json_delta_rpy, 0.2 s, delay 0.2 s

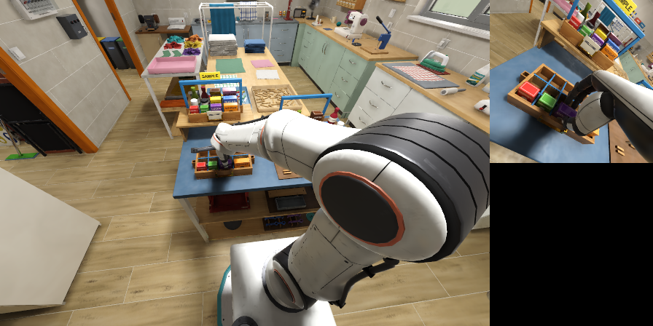R 542 182 95, 2 1 -100, 100 0 2, 30, tips 21 41 176, 34 92 178, 9 93 178, -14 59 82, -31 59 74. Base. Camera 18 149 686, 64 -7 -76, -11 -99 0

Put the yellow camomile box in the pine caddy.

{"arm": {"position": {"x": 0.2, "y": -0.5, "z": 20.2}, "grip": 0.23, "thumb": {"thumb_x": -0.2, "thumb_y": -1.1, "thumb_z": 0.0}, "ring": {"ring_x": 0.0, "ring_y": -0.4, "ring_z": 4.1}, "little": {"little_x": 0.3, "little_y": -1.7, "little_z": 3.7}}}
